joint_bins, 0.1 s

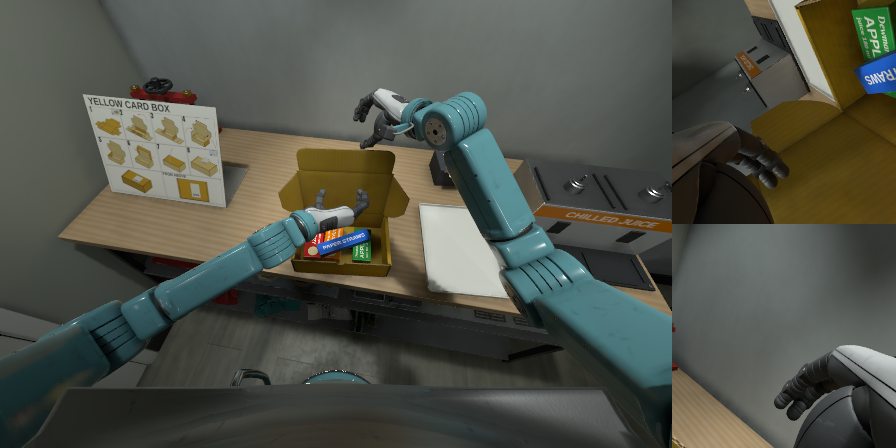R joints 45 16 -29 98 28 -60 32, 615 -58 1075, 31 46 -83, 91 13 40, 52, tips 15 13 124, 21 80 126, 4 80 125. L joints 32 24 -58 102 -4 -21 -43, 528 -12 958, 97 -12 -22, 13 99 1, 73, tips 15 -3 124, 21 -90 125, 4 -91 125. Torso joints 361. Base. Head 0 54. Camera 123 0 1407, 58 0 -81, 0 -100 0

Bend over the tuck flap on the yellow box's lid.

128 126 127 127 125 129 129 138 128 128 128 128 128 128 128 128 128 128 128 128 128 128 128 128 193 128 128 128 128 128 128 128 128 128 128 128 128 128 128 128
